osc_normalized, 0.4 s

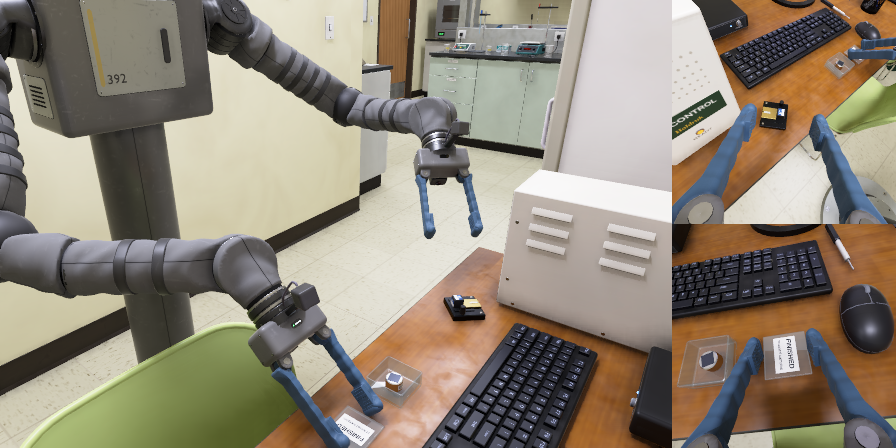R 718 -107 760, 77 5 -64, 6 -100 0, 57. L 639 273 877, 54 -53 -65, -70 -72 0, 70. Camera 998 -458 1232, -60 69 -40, 75 66 0

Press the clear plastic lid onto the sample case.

[-0.003, 0.006, 0.094, 0.000, 0.000, 0.000, 0.17, 0.000, 0.000, 0.000, 0.000, 0.000, 0.000, -0.13]
